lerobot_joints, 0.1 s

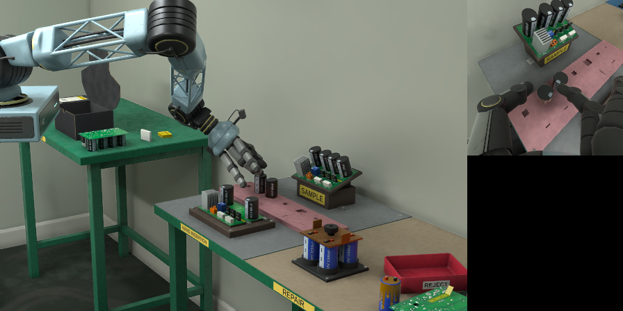R joints 26 75 57 121 37 -78 37, 756 147 92, 76 -17 -63, -22 -97 -1, 46, tips 0 -35 176, 30 124 157, 0 33 178, -30 124 157. Torso joints 591. Base. Camera 537 -2034 748, 6 96 -27, 100 -7 0
{"j1.pos": 25.8, "j2.pos": 74.8, "j3.pos": 57.0, "j4.pos": 121.0, "j5.pos": 36.5, "j6.pos": -77.6, "j7.pos": 37.0, "grip.pos": 30, "thumb_x.pos": 0.0, "thumb_y.pos": -35.4, "thumb_z.pos": 175.8, "index_x.pos": 30.3, "index_y.pos": 124.4, "index_z.pos": 157.2, "middle_x.pos": 0.0, "middle_y.pos": 33.5, "middle_z.pos": 178.0, "ring_x.pos": -30.3, "ring_y.pos": 124.4, "ring_z.pos": 157.3, "t1.pos": 590.8, "forward.pos": 0.0, "left.pos": 0.0, "turn_left.pos": 0.0}

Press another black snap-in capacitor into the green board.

{"j1.pos": 25.6, "j2.pos": 75.0, "j3.pos": 56.4, "j4.pos": 120.7, "j5.pos": 36.5, "j6.pos": -77.1, "j7.pos": 36.5, "grip.pos": 30, "thumb_x.pos": 0.0, "thumb_y.pos": -35.2, "thumb_z.pos": 175.8, "index_x.pos": 30.3, "index_y.pos": 124.4, "index_z.pos": 157.1, "middle_x.pos": 0.0, "middle_y.pos": 33.6, "middle_z.pos": 177.9, "ring_x.pos": -30.3, "ring_y.pos": 123.6, "ring_z.pos": 157.2, "t1.pos": 590.9, "forward.pos": 0.0, "left.pos": 0.0, "turn_left.pos": 0.0}
